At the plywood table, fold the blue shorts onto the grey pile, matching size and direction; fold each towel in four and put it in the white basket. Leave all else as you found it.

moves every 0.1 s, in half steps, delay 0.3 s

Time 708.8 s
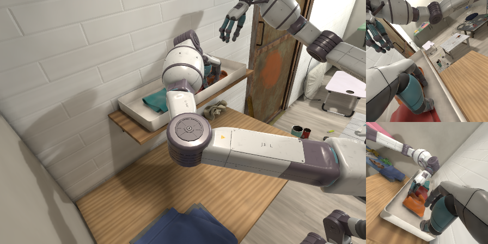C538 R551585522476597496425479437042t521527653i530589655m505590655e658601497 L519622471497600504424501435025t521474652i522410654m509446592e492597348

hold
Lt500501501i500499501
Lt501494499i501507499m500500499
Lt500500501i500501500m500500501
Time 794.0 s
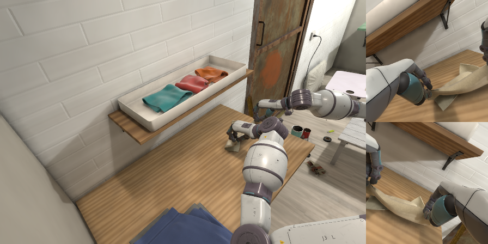C538 R585689479473595514434471569000t520555650i528565654m506567652e729678457 L548689441483595527575530441000t524449652i534431654m507434652e532670306

hold
hold
hold
hold
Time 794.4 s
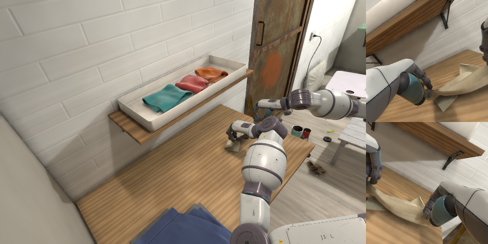C538 R585689479473595514434471569000t520555650i528565654m506567652e728678457 L548689441483595527575530441000t524449652i534431654m507434652e532670306

hold
hold
hold
hold
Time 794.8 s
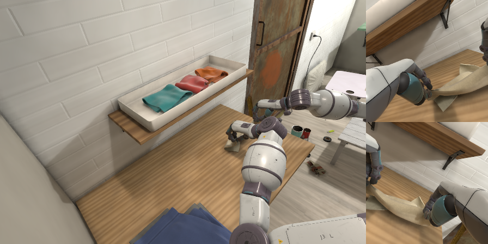C538 R585689480473595513434471569000t520555650i528565654m506567652e728678457 L547689442483595526575530440000t524449652i534431654m507434652e532670306

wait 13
R498480502 L498480502
R495460506502500502500 L496460504502500502500
R493448505504500504500 L493448505
R495450506 L493452505502500502500
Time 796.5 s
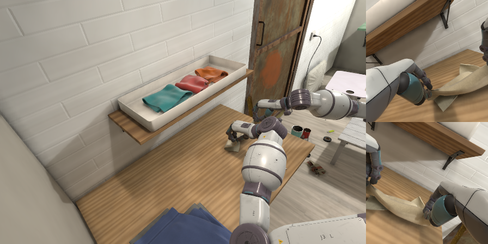C538 R585689480473595513434471569000t520555650i528565654m506567652e728678457 L547689442484595526575529440000t524449652i534431654m507434652e532670307

R495450506504502502500 L493450505504500504500e491480511
R493452505504502502500e489476513 L493452505e491478511
R493452505504500502500 L493450505502500502500
R495448508504500502500 L493450505502500502500
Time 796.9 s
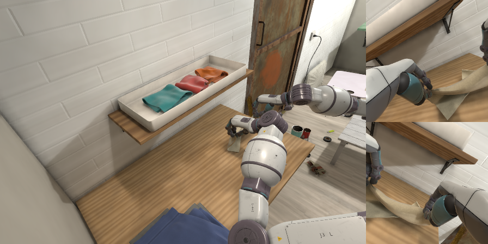C538 R584680481471595515434469569000t520555650i528565654m506567652e726675459 L546680443482594528574531441000t524449652i534430654m507434652e531668309

R496454504502500502500 L496454504502500504500
R496454504502500504500 L496454504502500504500
R498454504504500504500 L496454504504500502500
R497454506 L496454504504500502500e493478509
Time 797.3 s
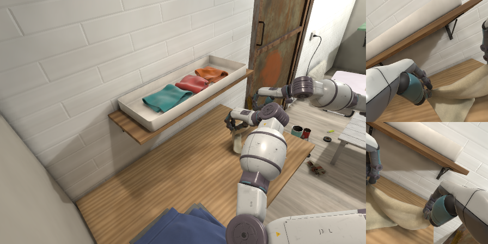C538 R582670482469594518435466568000t520555650i528565654m506567652e724671461 L545670444480594529574534441000t524449652i534430655m507434652e529664311

R498454504504500502500 L496456502502500502500
R498454504 L496454504502500504500
R498458504504500502500e493476511 L498456504
R495454506 L498454504502500502500
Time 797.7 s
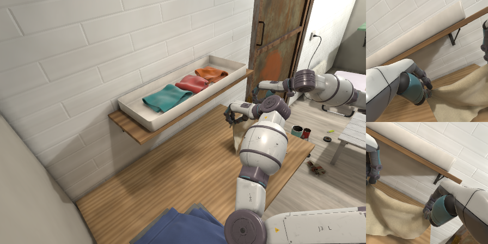C538 R582660483467593519436463568000t520555650i528565654m506567652e722668463 L544660445478592531573537442000t524449652i534430655m507434652e528660314

R497454506504500502500 L496454504504500502500
R498456504 L496458502504500504500
R498472502502500502500 L498472502
hold
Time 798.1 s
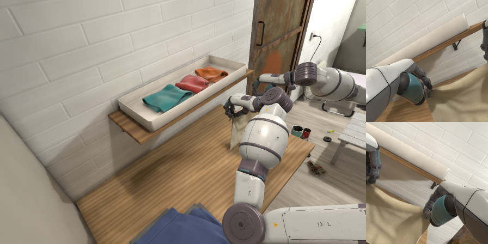C538 R581651484466592521437461567000t520555650i528565654m506567652e720663465 L543651445476592532572539443000t524449651i534430655m507434652e527657317

hold
hold
hold
hold
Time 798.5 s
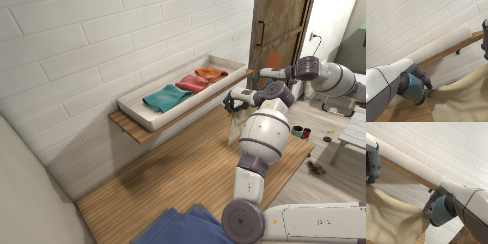C538 R580645484465591522437459566000t520555650i528565654m506567652e718660466 L542645446475591533571541443000t524449651i534430655m507434652e527655318

hold
hold
hold
hold
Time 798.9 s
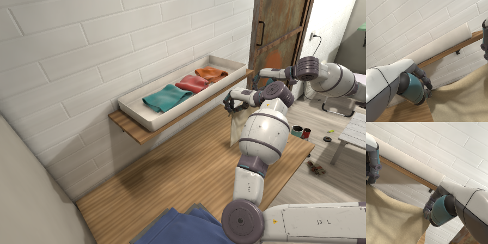C538 R580645484465591522437459566000t520555650i528565654m506567652e718660466 L542645446475591533571541443000t524449651i534430655m507434652e527655318

hold
hold
hold
hold
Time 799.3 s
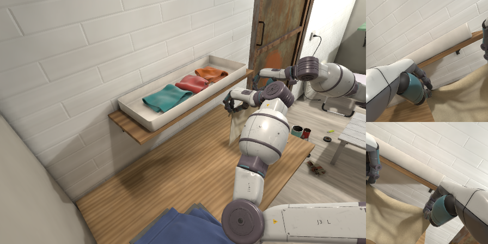C538 R580645484465591522437459566000t520555650i528565654m506567652e718661466 L542645446475591533571541443000t524449651i534430655m507434652e527655318

hold
hold
hold
hold
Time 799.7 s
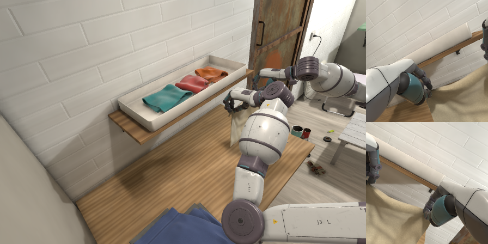C538 R580645484465591522437459566000t520555650i528565654m506567652e718661466 L542645446475591533571541443000t524449651i534430655m507434652e527655318

hold
hold
hold
hold
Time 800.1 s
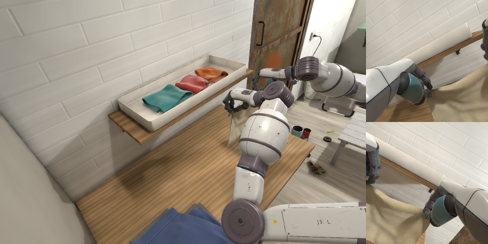C538 R580645484465591522437459566000t520555650i528565654m506567652e718661466 L542645446475591533571541443000t524449651i534430655m507434652e527655318

hold
hold
hold
hold
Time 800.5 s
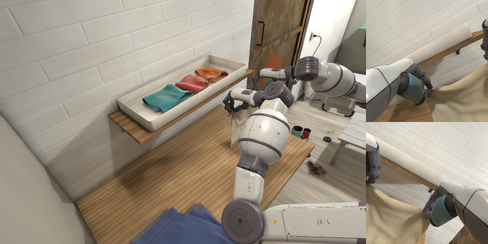C538 R580645484465591522437459566000t520555650i528565654m506567652e718661466 L542645446475591533571541443000t524449651i534430655m507434652e527655318

hold
hold
hold
hold
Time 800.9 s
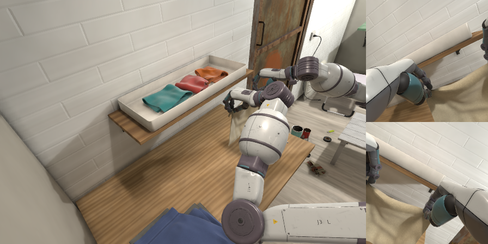C538 R580645484465591522437459566000t520555650i528565654m506567652e718661466 L542645446475591533571541443000t524449651i534430655m507434652e527655318

hold
hold
hold
hold
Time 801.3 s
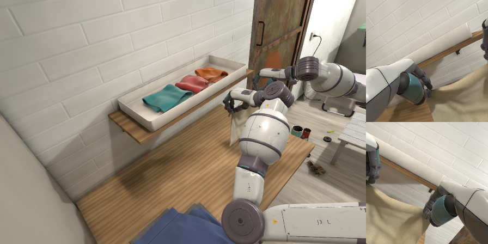C538 R580645484465591522437459566000t520555650i528565654m506567652e718661466 L542645446475591533571541443000t524449651i534430655m507434652e527655318

hold
hold
hold
hold
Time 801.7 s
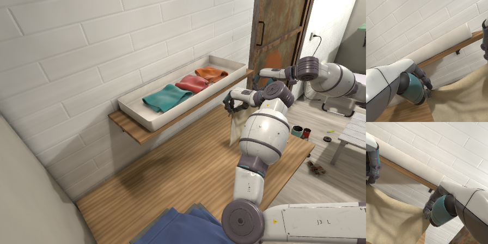C538 R580645484465591522437459566000t520555650i528565654m506567652e718661466 L542645446475591533571541443000t524449651i534430655m507434652e527655318

hold
hold
hold
hold
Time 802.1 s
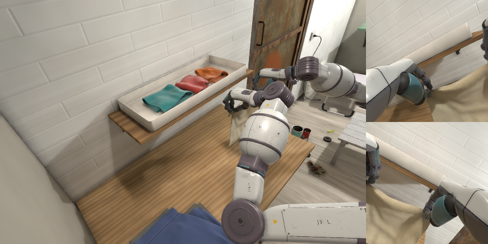C538 R580645484465591522437459566000t520555650i528565654m506567652e718661466 L542645446475591533571541443000t524449651i534430655m507434652e527655318

hold
hold
hold
hold
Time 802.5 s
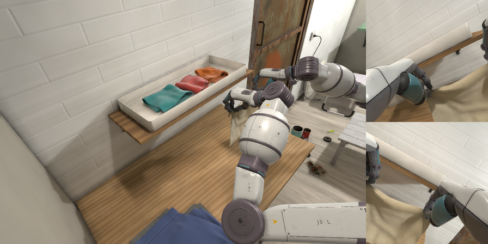C538 R580645484465591522437459566000t520555650i528565654m506567652e718661466 L542645446475591533571541443000t524449651i534430655m507434652e527655318

hold
hold
hold
hold
